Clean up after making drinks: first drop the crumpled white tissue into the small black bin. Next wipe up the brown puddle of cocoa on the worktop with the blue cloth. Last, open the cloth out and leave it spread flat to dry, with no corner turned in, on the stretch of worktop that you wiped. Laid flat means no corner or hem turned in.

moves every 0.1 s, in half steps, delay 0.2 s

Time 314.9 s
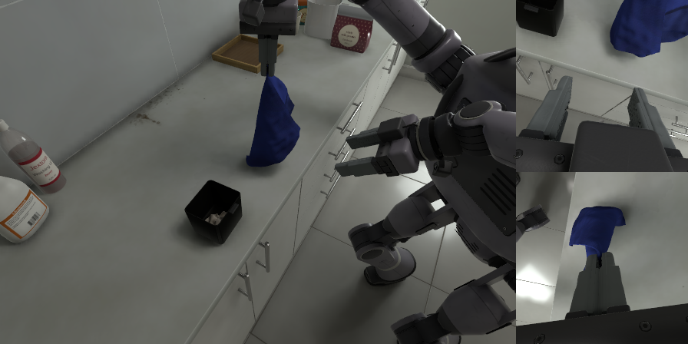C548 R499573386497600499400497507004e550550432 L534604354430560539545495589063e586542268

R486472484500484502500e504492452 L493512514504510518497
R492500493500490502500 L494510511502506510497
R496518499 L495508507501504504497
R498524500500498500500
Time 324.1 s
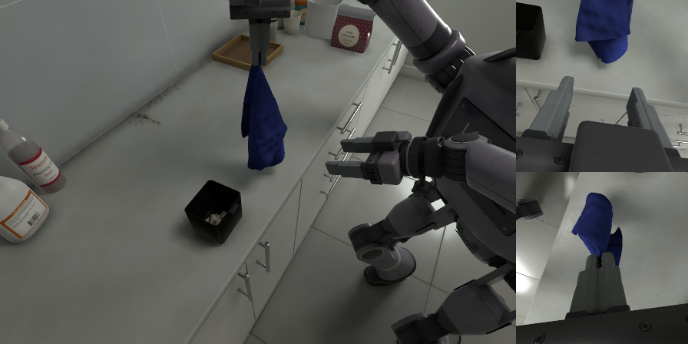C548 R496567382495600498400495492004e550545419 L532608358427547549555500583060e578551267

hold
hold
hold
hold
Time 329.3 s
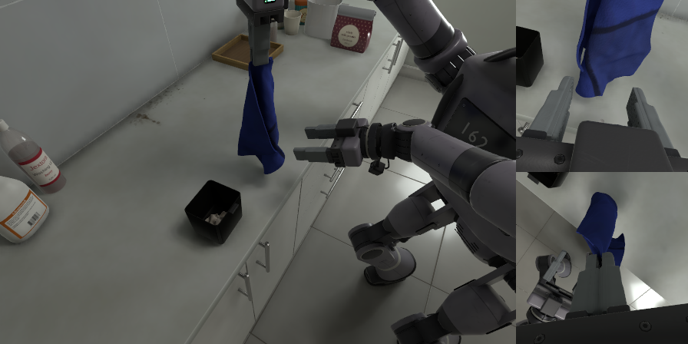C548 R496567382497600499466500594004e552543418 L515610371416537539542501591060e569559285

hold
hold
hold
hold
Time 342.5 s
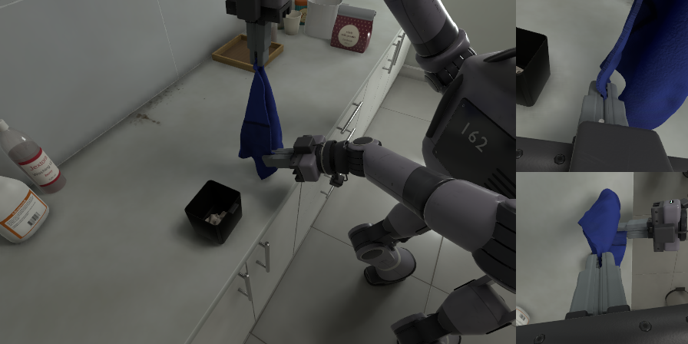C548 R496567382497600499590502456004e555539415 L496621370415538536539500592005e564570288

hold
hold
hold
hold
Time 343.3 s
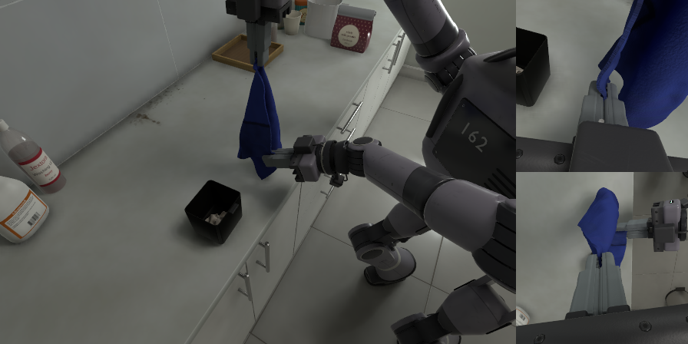C548 R496567382497600499590502456004e555539415 L496621370415538536539500592005e564570288

hold
hold
hold
hold
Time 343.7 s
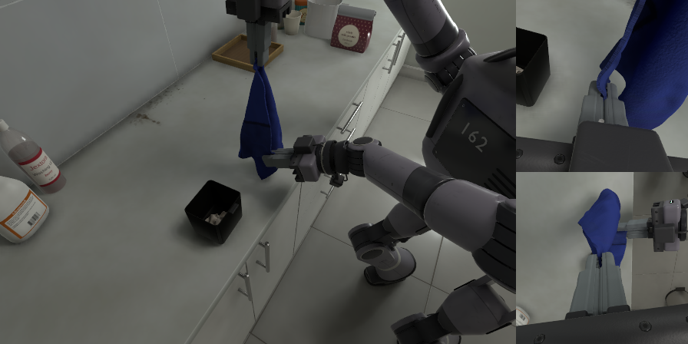C548 R496567382497600499590502456004e555539415 L496621370415538536539500592005e564570288

hold
hold
hold
hold
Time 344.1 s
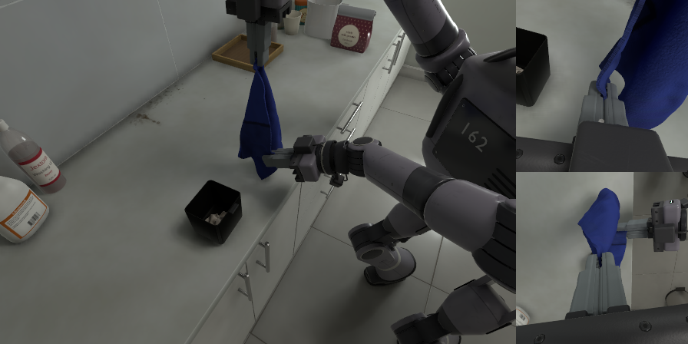C548 R496567382497600499590502456004e555539415 L496621370415538536539500592005e564570288

hold
hold
hold
hold
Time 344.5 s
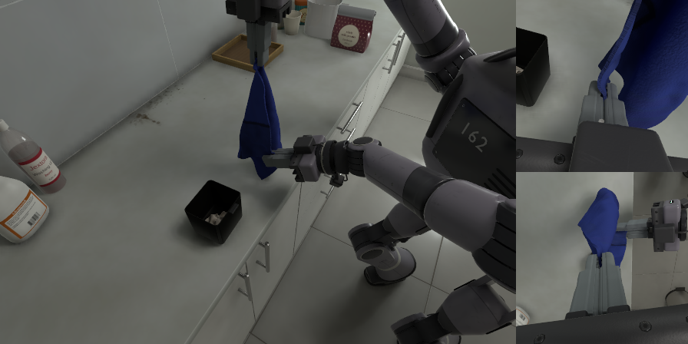C548 R496567382497600499590502456004e555539415 L496621370415538536539500592005e564570288

hold
hold
hold
hold
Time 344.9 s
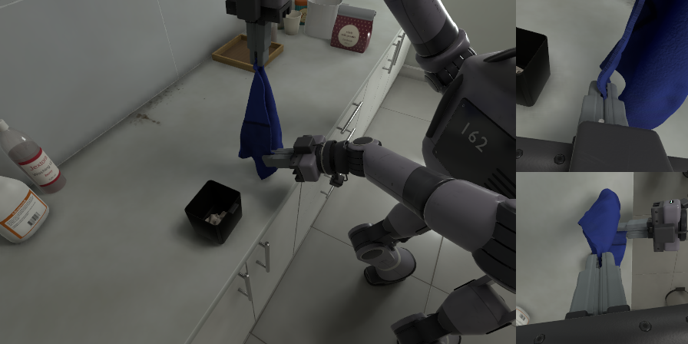C548 R496567382497600499590502456004e555539415 L496621370415538536539500592005e564570288

hold
hold
hold
hold
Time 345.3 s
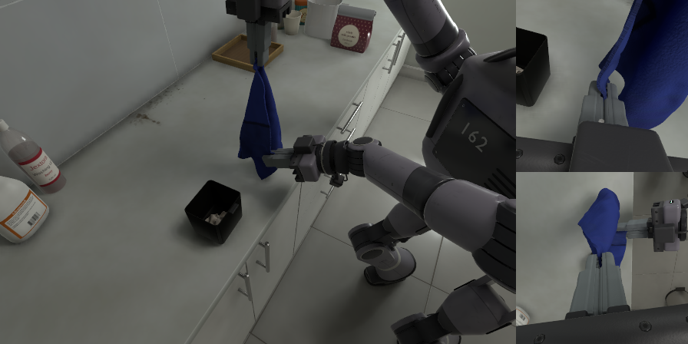C548 R496567382497600499590502456004e555539415 L496621370415538536539500592005e564570288

hold
hold
hold
hold
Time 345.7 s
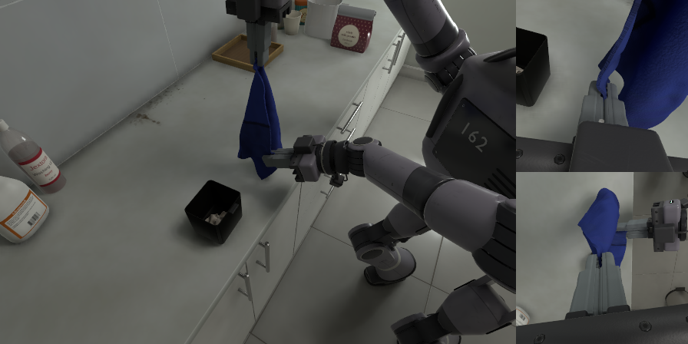C548 R496567382497600499590502456004e555539415 L496621370415538536539500592005e564570288

hold
hold
hold
hold
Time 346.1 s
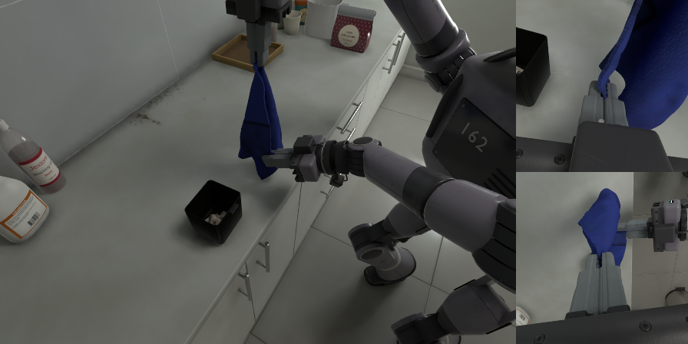C548 R496567382497600499590502456004e555539415 L496621370415538536539500592005e564570288

hold
hold
hold
hold
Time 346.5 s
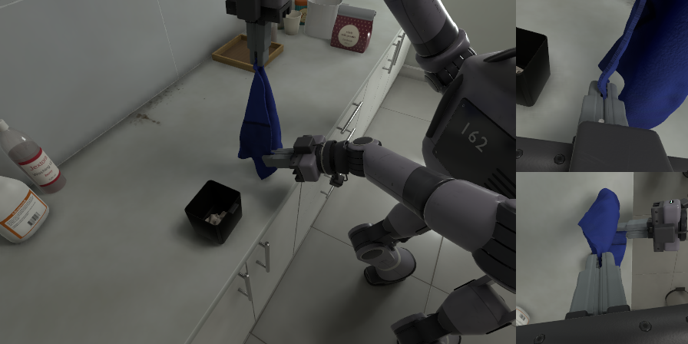C548 R496567382497600499590502456004e555539415 L496621370415538536539500592005e564570288

hold
R496500499502496502500 L500498498500500498500
R490498500502490502500 L499494496497500497500
R482498500505482503500e485514487 L500490492497500495500
R476500501509474506500e484516481 L501486487496500491500
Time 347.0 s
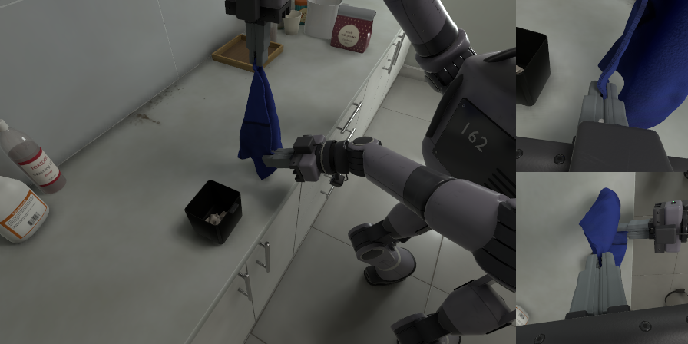C548 R495567381496600500591504458004e555540415 L496621369415539536539500592005e564569288

R465500501512464510500 L501482484496500489500
R460498502513458512500 L500476482493500487500
R456498503515454511500 L502474479493500485500
R453500502517450511500 L502474479492500483500
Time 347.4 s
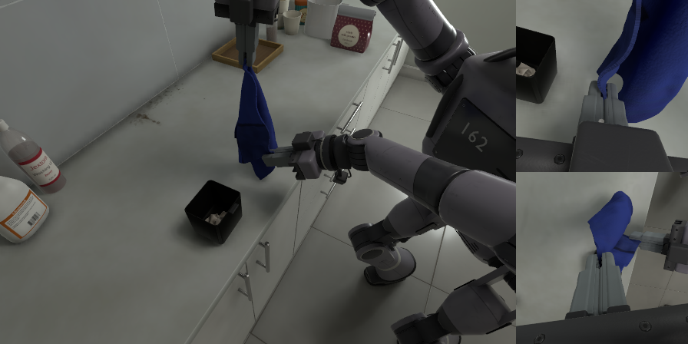C548 R489566382490599505597510479004e552543410 L496617366418545535539500592005e566564287

R453502498517450511500 L502474479495500485500
R453504500515450513500 L502472481495500485500
R453506500515450513500 L500470480493500485500
R453508500515450513500 L500468482493500485500
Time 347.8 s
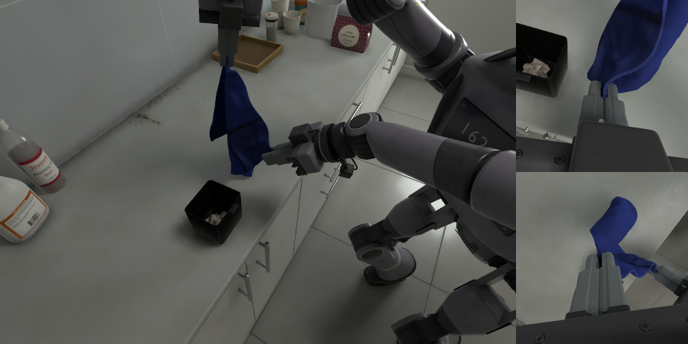C548 R479567382479597511597519516004e549548401 L496611362424556532539500592005e571556286

R452514496517448511500 L500468482494498483500
R454518495517448511500 L500466482492498483500
R454520495515450511500e491510526 L500466482493500485500
R454518495515450513500e490508531 L499466484493500485500
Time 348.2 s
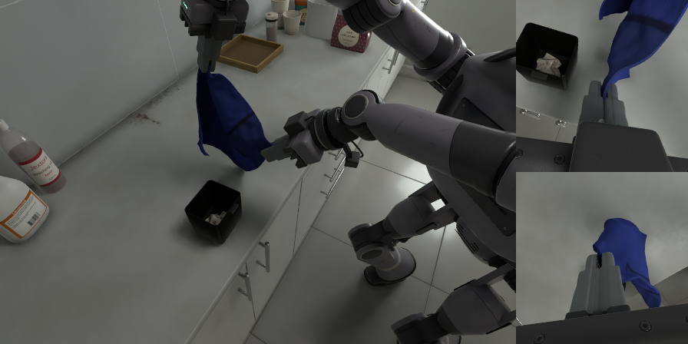C548 R469569382467593513582522553004e547551400 L497604358431566529538500593005e573552284

R456520495515450513500e492506528 L497468484493500485500
R460520492515450511500 L497470484495500485500
R463522491515450511500 L493472485495500485500
R465524489515450511500 L489472488493500485500
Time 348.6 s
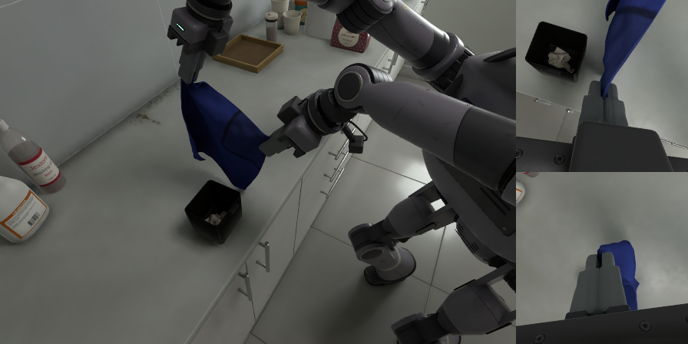C548 R460573381454589509555520581004e545553405 L496597354439575525538500593005e573552283

R467526491515450511500 L488474490493500485500
R469526488515450511500 L486476491493498485500
R471524488515450511500 L485476489493498485500
R473522487513454512500 L486478491493500485500
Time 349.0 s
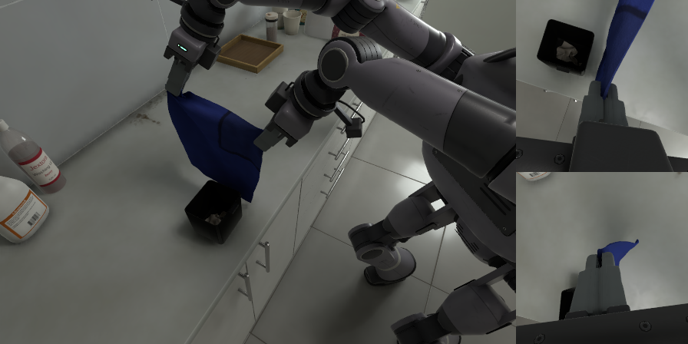C548 R452579379445584500520513597004e543555410 L494591351448583521538500593005e572553287

R477520488512460510500 L488480492496500489500
R480518494510468508500 L493486495496500493500
R487512495508478507500 L497490497499500496500
R491508498505486505500 L500496498500498498500
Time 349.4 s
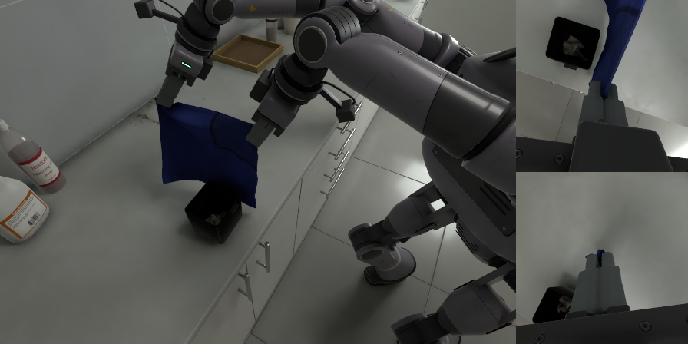C548 R447583376441580490488503599004e541558414 L492587350457588517538500593005e570556297

R494504501
L500498498
R497500505500500500500
hold
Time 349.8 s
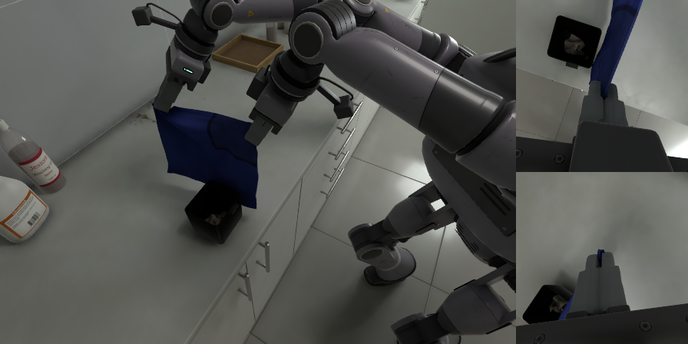C548 R445585375440579487478500598004e540560415 L491586350458589517537500593005e570557300

hold
R497502503
hold
hold
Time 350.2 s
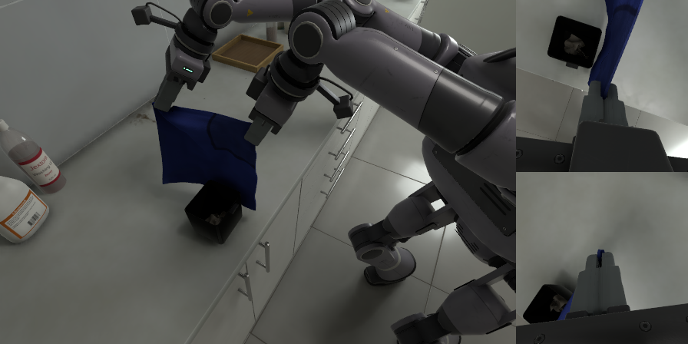C548 R445584375441579486478501598004e540560415 L491586350458589517537500593005e570557300

hold
hold
hold
hold
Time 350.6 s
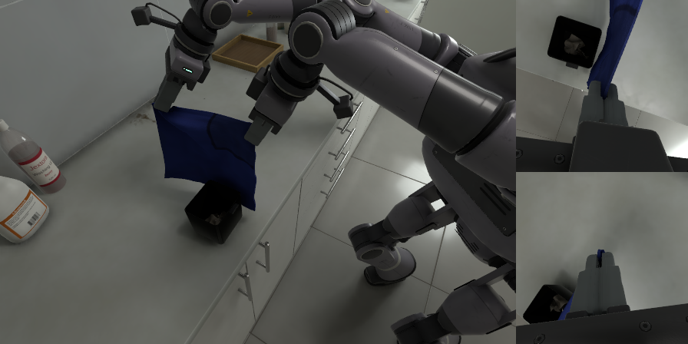C548 R445585375441579486478501598004e540560415 L491586350458589517537500593005e570557300

hold
hold
hold
hold
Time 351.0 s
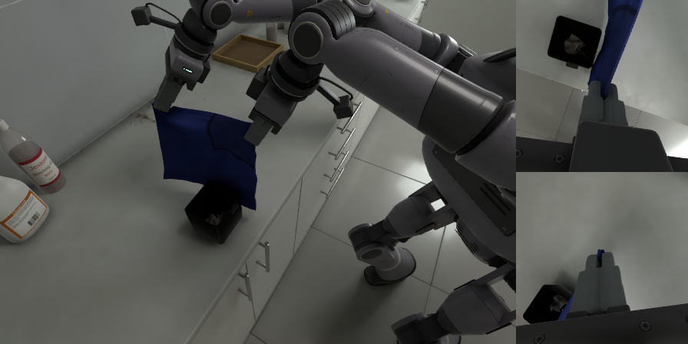C548 R445585375441579486478501598004e540560415 L491586350458589517537500593005e570557300

hold
hold
hold
hold
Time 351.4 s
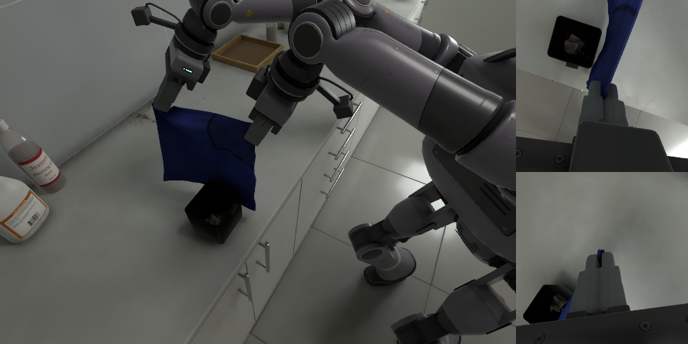C548 R445585375441579486478501598004e540560415 L491586350458589517537500593005e570557300

hold
hold
hold
hold
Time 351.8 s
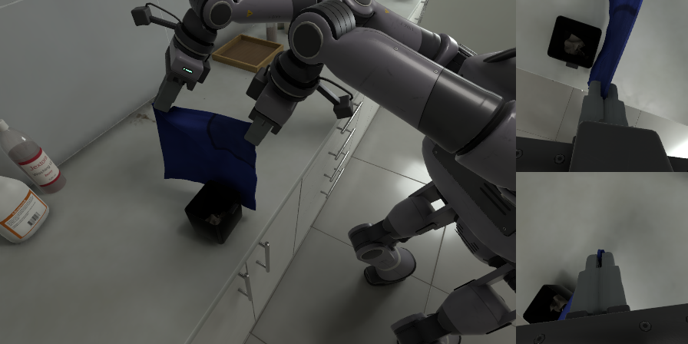C548 R445585375441579486478501598004e540560415 L491586350458589517537500593005e570557300

hold
hold
hold
hold
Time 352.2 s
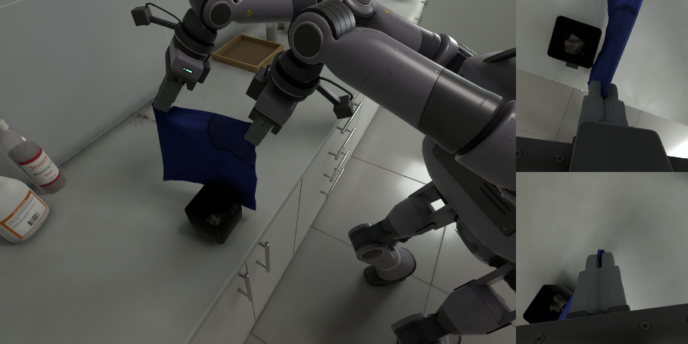C548 R445585375441579486478501598004e540560415 L491586350458589517537500593005e570557300

hold
hold
hold
hold
hold
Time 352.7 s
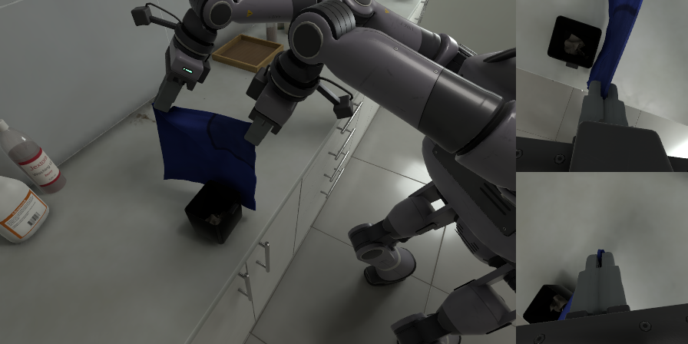C548 R445585375441579486478501598004e540560415 L491586350458589517537500593005e570557300

R499508506502502500500 L500504502500502502500
R502518512502502498500 L501510506503506503500
R508530521502504491500 L505520513503512505500
R515538532503504487500 L511528524504516509500
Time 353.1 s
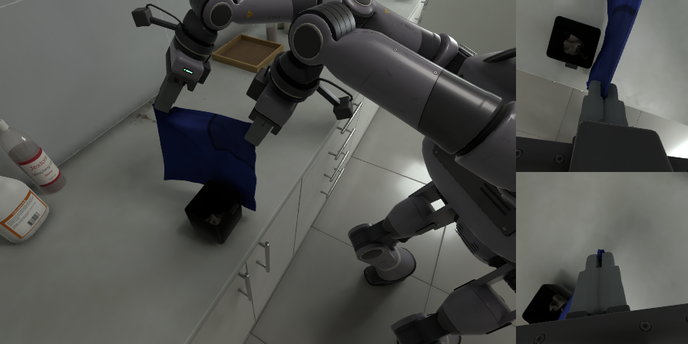C548 R446586376441580486478500598004e540560415 L491587350458589517539500592005e570558300

R524548544506506480500 L521538541506520511500
R531554559507508476500 L530544553508522510500
R532556565505508476500 L533548560509522512500e499502476
R534556564505510476500 L533550560509520512500e499502484
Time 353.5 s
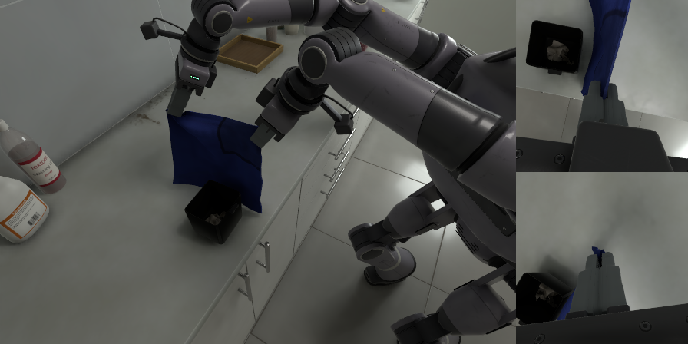C548 R450594382450586490481500598004e540561420 L494594357455586526550500586005e569558293

R534560562505510476500 L533554560511518512500
R531564559504508479500 L532558557513516512500
R529568559502508481500 L530560555513514512500
R529568557503508483500 L530560553513514512500
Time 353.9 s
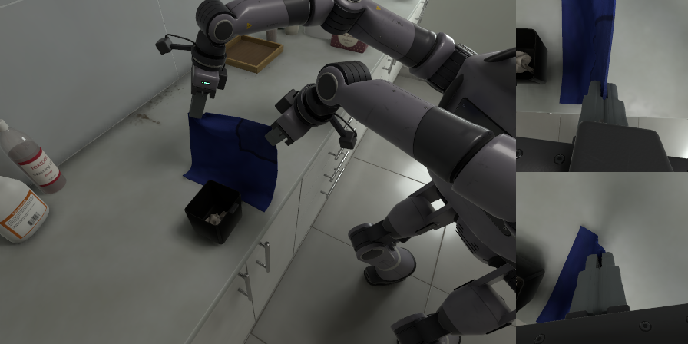C548 R457606395465593495487500599004e540564428 L500605370453580537562500579005e568559291

R528566555505508483500 L530560553511512512500
R528566555504510481500 L530560555513512512500
R529566557502510481500e503520526 L532560555513512512500
R527566558503508483500e503520524 L532562555513514512500
